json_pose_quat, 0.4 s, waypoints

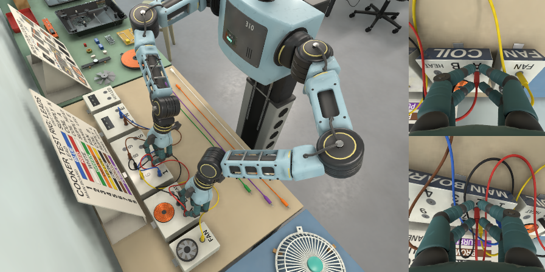R 488 58 81, 30 8 -95, -26 97 0, 4, tips 18 -11 130, 19 9 130, -19 11 130, -19 -11 130. L 485 283 81, 32 1 -95, -2 100 0, 4, tips 18 10 131, 19 -10 130, -19 -11 130, -19 11 130. Base. Camera 664 572 912, -36 -48 -80, -83 55 4
{"right": {"position": [0.488, 0.058, 0.081], "rotation": [0.159, -0.128, 0.979, 0.021], "gripper": 0.004, "thumb": [0.018, -0.011, 0.130], "index": [0.019, 0.009, 0.130], "middle": [-0.019, 0.011, 0.130], "ring": [-0.019, -0.011, 0.130]}, "left": {"position": [0.485, 0.283, 0.081], "rotation": [0.161, -0.008, 0.987, 0.001], "gripper": 0.004, "thumb": [0.018, 0.010, 0.131], "index": [0.019, -0.010, 0.130], "middle": [-0.019, -0.011, 0.130], "ring": [-0.019, 0.011, 0.130]}, "base": [0.000, 0.000, 0.000]}

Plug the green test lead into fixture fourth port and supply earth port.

{"right": {"position": [0.488, 0.057, 0.083], "rotation": [0.157, -0.128, 0.979, 0.021], "gripper": 0.020, "thumb": [0.018, -0.018, 0.132], "index": [0.019, 0.018, 0.131], "middle": [-0.019, 0.019, 0.131], "ring": [-0.019, -0.019, 0.131]}, "left": {"position": [0.484, 0.283, 0.083], "rotation": [0.159, -0.009, 0.987, 0.002], "gripper": 0.020, "thumb": [0.018, 0.018, 0.131], "index": [0.019, -0.018, 0.131], "middle": [-0.019, -0.019, 0.132], "ring": [-0.019, 0.019, 0.132]}}
